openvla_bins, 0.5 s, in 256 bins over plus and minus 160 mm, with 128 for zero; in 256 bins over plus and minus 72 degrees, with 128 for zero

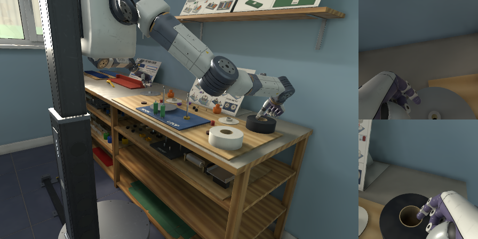R 393 -20 1058, -38 66 65, 76 -17 62, 36, tips 15 12 124, 15 81 125, 6 44 74, -10 40 66, -21 40 59. L -236 -258 1715, 31 95 7, -57 24 -78, 22, tips 15 -21 124, 15 -72 126, 7 -44 74, -10 -40 66, -21 -39 59. Base. Camera 1208, 5 -94 -33

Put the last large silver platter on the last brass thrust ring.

128 128 128 128 128 128 96 128 128 128 128 128 128 128 128 128 128 128 128 128 128 128 135 148 129 128 128 128 57 128 128 128 128 128 128 128 128 128 128 128 128 128 128 128 128 128 128
